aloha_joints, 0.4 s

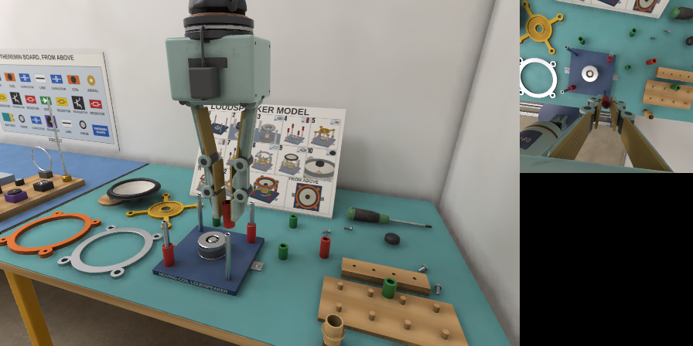R joints 42 21 123 -2 35 -40, 470 -398 166, 0 -2 -100, 0 -100 2, 19. Torso joints 19. Camera 95 -565 375, 89 27 -36, 30 -95 2
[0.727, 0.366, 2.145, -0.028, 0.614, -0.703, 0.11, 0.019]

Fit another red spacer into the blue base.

[0.730, 0.377, 2.141, -0.006, 0.626, -0.723, 0.07, 0.019]
